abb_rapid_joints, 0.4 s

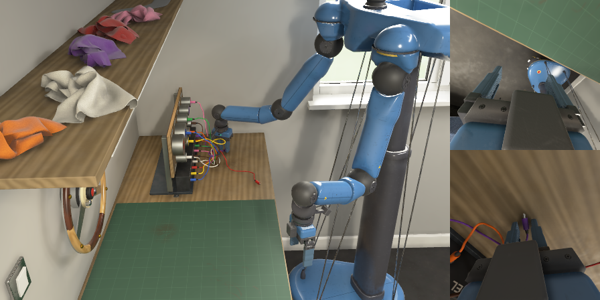R joints 39 25 61 -10 -86 92, 441 -562 869, -12 -14 -98, -76 65 0, 27. L joints 25 9 105 0 -114 -25, 439 386 982, 0 0 -100, 0 -100 0, 94. Torso joints 801. Base. Camera 928 1390 1958, -21 -85 -48, -97 26 -3
T_ROB_R: MoveAbsJ [39.3,24.9,60.6,-10.3,-85.9,92.1], vmax, fine, tool0;
T_ROB_R: g_MoveTo 27.0;
T_ROB_L: MoveAbsJ [25.4,8.8,104.9,0.0,-113.6,-25.4], vmax, fine, tool0;
T_ROB_L: g_MoveTo 94.0;
Set_torso [800.6];
Set_base [0.0,0.0,0.0];

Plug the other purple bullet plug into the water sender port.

T_ROB_R: MoveAbsJ [39.3,24.8,60.4,-10.3,-85.5,92.1], vmax, fine, tool0;
T_ROB_R: g_MoveTo 0.0;
